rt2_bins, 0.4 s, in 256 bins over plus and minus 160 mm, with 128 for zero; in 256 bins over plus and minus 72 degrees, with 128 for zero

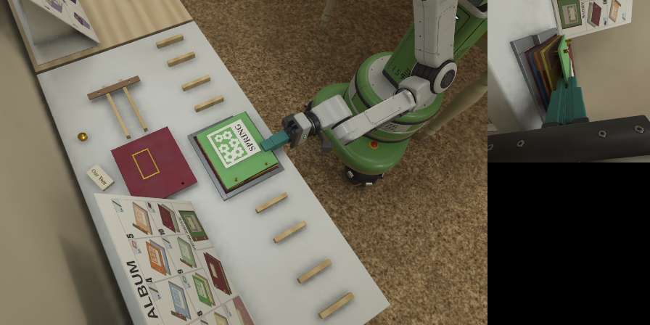R 779 128 38, 100 0 -6, 6 0 100, 2. Base. Camera 1069 420 773, -26 -34 -90, -87 50 6

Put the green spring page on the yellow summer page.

0 128 128 128 128 128 128 233 128 128 128
